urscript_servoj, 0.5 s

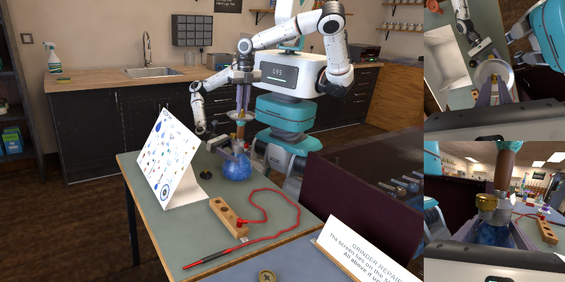R joints 47 47 -92 96 -13 40 -124, 346 8 101, -8 99 -14, 100 8 0, 86. L joints 142 4 -119 102 -38 67 140, 348 -15 318, 0 1 -100, -93 37 0, 17. Torso joints 381. Base. Camera 1220 719 687, -63 -66 -42, -73 68 3
servoj([0.8262, 0.8285, -1.5981, 1.6668, -0.2202, 0.7035, -2.1704]) # right
rq_move(84) # right
servoj([2.4840, 0.0718, -2.0770, 1.7740, -0.6633, 1.1636, 2.4387]) # left
rq_move(221) # left
set_torso([0.381])
set_base([0.000, 0.000, 0.0000])

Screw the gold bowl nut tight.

servoj([0.8251, 0.8269, -1.5989, 1.6594, -0.2213, 0.7047, -2.1716]) # right
rq_move(94) # right
servoj([2.3000, 0.1544, -1.8924, 1.7741, -0.8734, 1.2988, 1.6060]) # left
rq_move(255) # left
set_base([0.000, 0.000, -0.0003])
